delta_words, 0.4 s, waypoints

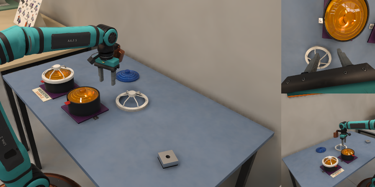R -145 613 1079, -1 100 -1, -87 0 50, 58. Base. Camera 757, 1 53 85, 100 -2 0

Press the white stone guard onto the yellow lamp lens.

R right 114 down 49 away 32 cw 10 tipright 1 B500500500
